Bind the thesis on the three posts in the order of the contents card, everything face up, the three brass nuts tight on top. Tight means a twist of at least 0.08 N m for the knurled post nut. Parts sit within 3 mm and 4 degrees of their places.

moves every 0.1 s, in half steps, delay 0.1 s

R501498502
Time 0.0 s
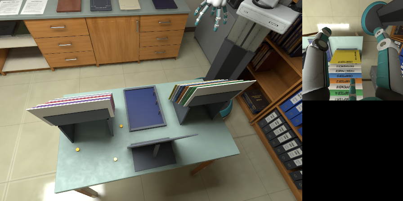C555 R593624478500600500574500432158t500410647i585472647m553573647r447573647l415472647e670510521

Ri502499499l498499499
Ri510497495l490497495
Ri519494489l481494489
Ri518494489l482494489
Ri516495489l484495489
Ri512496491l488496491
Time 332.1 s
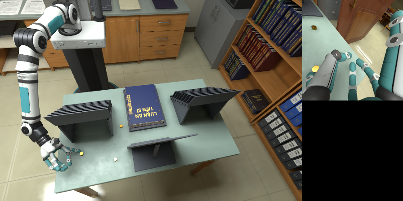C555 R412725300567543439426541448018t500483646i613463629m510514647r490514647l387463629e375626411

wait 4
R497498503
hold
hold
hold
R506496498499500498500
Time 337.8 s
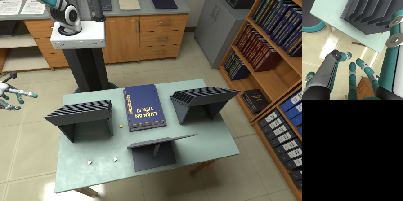C555 R348682365536593493484499401018t500483646i613463629m510514647r490514647l387463629e360569450

R433492585500474527500
R433492585500472527500
R432494583500472527500
R434496582500474527500
R437496577500476525500
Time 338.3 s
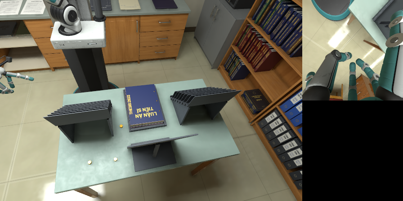C555 R330681387514599499509498400018t500483646i613463629m510514647r490514647l387463629e362561463

R451496562500480521500
R466498545501486516500
R482498523
hold
R498498501
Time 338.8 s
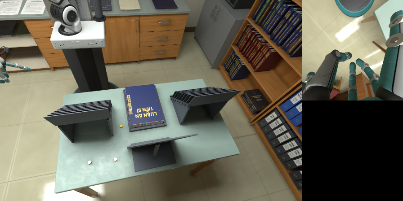C555 R320680399500600500522500402018t500483646i613463629m510514647r490514647l387463629e364558469

hold
hold
B501504501
B503510504
B504517507
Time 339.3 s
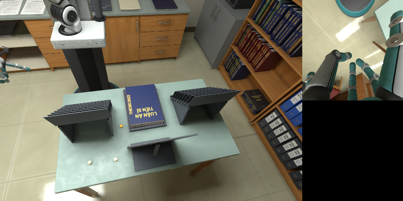C555 R321680399501600500522500402018t500483646i613463629m510514647r490514647l387463629e366558469

B506524509
B508530511
B509536514
B510543517
B512548519
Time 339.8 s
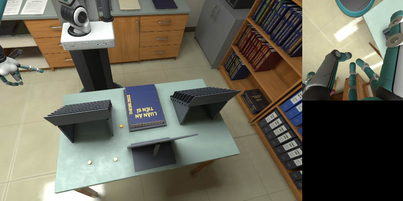C555 R345680395500600500527500404018t500483646i613463629m510514647r490514647l387463629e386558467

B513553521
B514558523
B515562524
B516564525
B516567526
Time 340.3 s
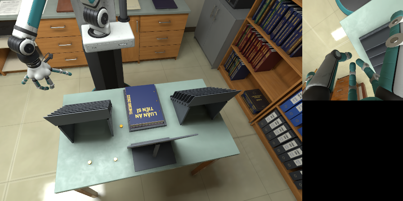C555 R388680391500600500535500406018t500483646i613463629m510514647r490514647l387463629e422558466

B516569527
B516571528
R501498504 B517571528
B517571527
B517570527
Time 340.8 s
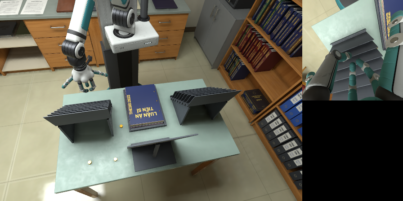C555 R440680391500600500544500410018t500483646i613463629m510514647r490514647l387463629e466558469

B516568527
B515565526
B515563525
B514559523
B513555521
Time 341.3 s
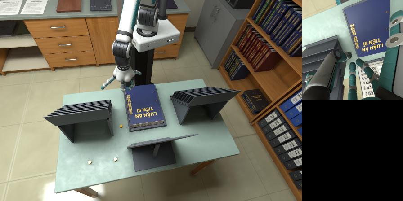C555 R487680396500600500553500415018t500483646i613463629m510514647r490514647l387463629e505558476

B512550520
B511545518
B510539515
B509533513
B507527511
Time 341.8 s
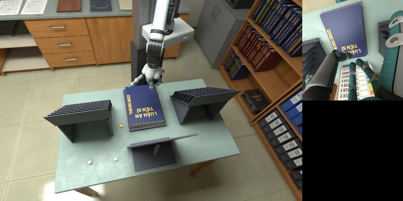C555 R518680401500600500558500419018t500483646i613463629m510514647r490514647l387463629e531558483

B505520508
B503513505
hold
hold
hold
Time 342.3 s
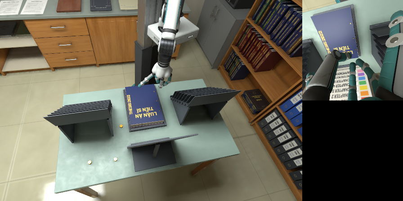C555 R526680403500600500559500420018t500483646i613463629m510514647r490514647l387463629e538558485

hold
hold
R492502494496506495500
R479508488492514488500
R466516480487520481500
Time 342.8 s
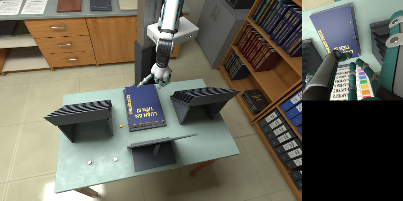C555 R524681401504600497555495417018t500483646i613463629m510514647r490514647l387463629e536559484

R457520472483526474500
R453520467481530473500
R452522467481532473500
R452522467481532473500
R452522467480532471500
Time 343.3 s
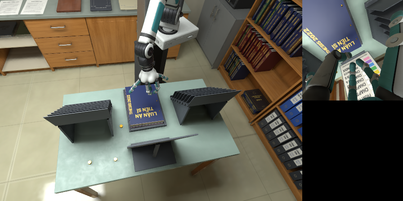C555 R513687392525594477527471408018t500483646i613463629m510514647r490514647l387463629e527563479

R453522465480532471500
R453524465481532473500
R453524467481532473500
R453522467479532473500
R455522466479532473500
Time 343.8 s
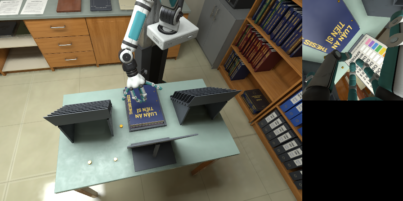C555 R500693381537579452489452413018t500483646i613463629m510514647r490514647l387463629e514571472

R455522466481532473500
R458524467481532473500
R460524469479532473500
R462524466479534473500
R464524467478534471500
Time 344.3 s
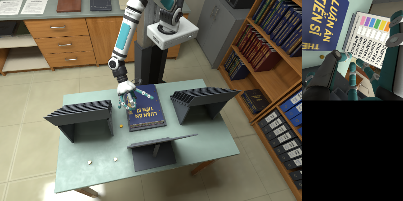C555 R488700371536559428452446431018t500483646i613463629m510514647r490514647l387463629e503582466

R471522469479532473500
R477520474482530476500
R487516481486522482500
R498510486489516487500
R502504493493510492500
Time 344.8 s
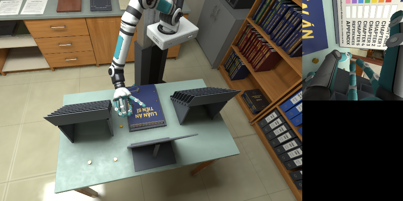C555 R482704364528542414429449452018t500483646i613463629m510514647r490514647l387463629e497591461

hold
hold
hold
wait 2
R505498503
hold
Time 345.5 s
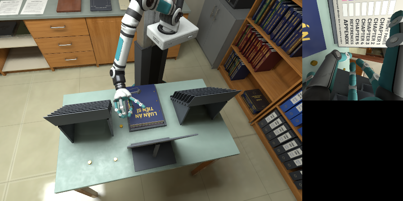C555 R482705364526539412426450455018t500483646i613463629m510514647r490514647l387463629e497592460

hold
hold
R500514487500496500500
R501532477
R500546481500496500500
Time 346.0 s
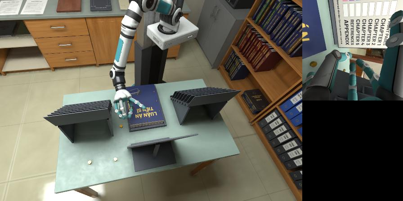C555 R482707362528539412427450454018t500483646i613463629m510514647r490514647l387463629e497594459

R502548493
R503536495
R505522490
R510508478
R511502469
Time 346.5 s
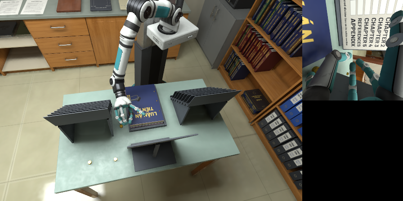C555 R483717357529539413427450453018t500483646i613463629m510514647r490514647l387463629e495604453

R512498465
R510498467
R508496480
R503496495
hold
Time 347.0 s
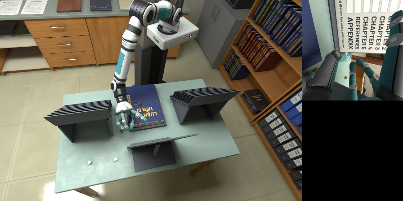C555 R485717350529539413427450453018t500483646i613463629m510514647r490514647l387463629e497606451

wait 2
R496498499
R492498496501502502500
R501498483
R512496471
R516498465
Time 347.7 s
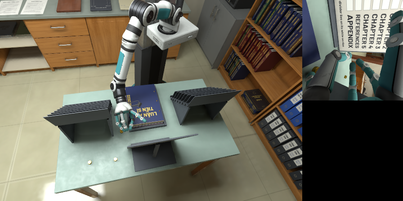C555 R484717348528540413427449454018t500483646i613463629m510514647r490514647l387463629e498607450

R513498470
R510498484
hold
hold
hold
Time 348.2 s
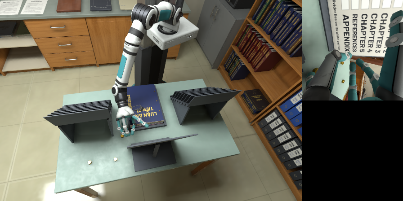C555 R487717342528540413427449454018t500483646i613463629m510514647r490514647l387463629e500609448

hold
hold
R499496503
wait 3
R501482502
R501462502
